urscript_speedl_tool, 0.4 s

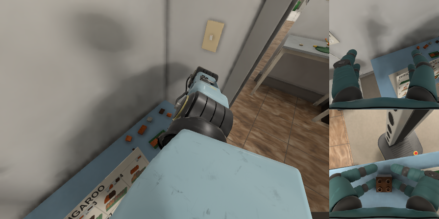R 73 705 148, 26 92 -30, -76 0 -65, 22, tips 19 -19 109, 19 19 109, -19 22 110, -19 -22 111. L -435 275 -149, -37 58 73, 88 -1 47, 112, tips 19 66 131, 19 -66 131, -19 -66 131, -19 66 131. Base. Head -67 50. Camera 712, 0 76 64, 100 0 0

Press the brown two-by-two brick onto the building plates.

speedl(in_tool([-0.035, -0.028, -0.118, 0.09, -0.01, -0.17]), a=5) # right
rq_move(203) # right
set_thumb([0.000, 0.000, 0.000]) # right
set_index([0.000, 0.000, 0.000]) # right
set_middle([0.000, -0.004, -0.001]) # right
set_ring([0.000, 0.004, -0.004]) # right
speedl(in_tool([0.000, 0.000, 0.000, 0.00, 0.00, 0.00]), a=5) # left
rq_move(0) # left
set_thumb([0.000, 0.000, 0.000]) # left
set_index([0.000, 0.000, 0.000]) # left
set_middle([0.000, 0.000, 0.000]) # left
set_ring([0.000, 0.000, 0.000]) # left
set_base([0.000, 0.000, 0.000])
set_head([0.00, 0.00])
